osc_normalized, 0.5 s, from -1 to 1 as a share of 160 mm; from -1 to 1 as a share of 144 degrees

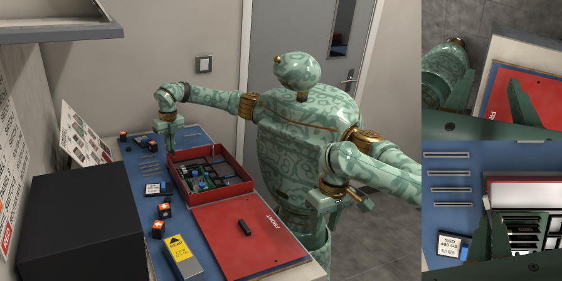R 456 -334 117, -1 -1 -100, -99 12 0, 4. L 423 303 128, 0 0 -100, 94 -33 0, 44. Base. Camera 1053 568 703, -59 -66 -46, -75 67 1

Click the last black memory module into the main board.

[-0.175, 0.234, -0.033, 0.003, 0.000, 0.367, 1.00, 0.000, 0.000, 0.000, 0.000, 0.000, 0.000, 0.21, 0.000, 0.000, 0.000]
